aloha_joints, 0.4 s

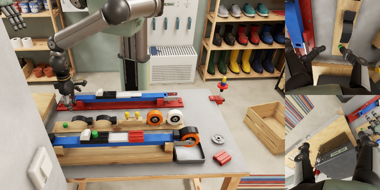R joints -24 145 35 99 -77 47 44, 503 -319 450, 0 0 -100, 0 100 0, 126, tips 0 -75 145, 23 74 147, 0 74 147, -23 74 147. L joints 101 6 -121 82 -62 16 17, 551 24 116, -3 1 -100, 86 51 -2, 38, tips 0 29 144, 23 -102 130, 0 -26 146, -23 -102 130. Torso joints 832. Base. Camera 1117 719 768, -71 -38 -59, -46 89 -2
[1.765, 0.099, -2.117, 1.432, -1.082, 0.283, 0.302, 0.30, 0.000, 0.029, 0.144, 0.023, -0.102, 0.130, 0.000, -0.026, 0.146, -0.023, -0.102, 0.130, -0.420, 2.538, 0.615, 1.728, -1.343, 0.827, 0.770, 1.00, 0.000, -0.075, 0.145, 0.023, 0.074, 0.147, 0.000, 0.074, 0.147, -0.023, 0.074, 0.147, 0.832, 0.000, 0.000, 0.000]

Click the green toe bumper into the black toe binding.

[1.682, -0.053, -2.205, 1.091, -1.039, 0.382, 0.146, 0.32, 0.000, 0.030, 0.145, 0.023, -0.103, 0.130, 0.000, -0.028, 0.146, -0.023, -0.103, 0.130, -0.415, 2.543, 0.616, 1.725, -1.347, 0.834, 0.767, 1.00, 0.000, -0.075, 0.145, 0.023, 0.074, 0.147, 0.000, 0.074, 0.147, -0.023, 0.074, 0.147, 0.829, 0.000, 0.000, 0.000]
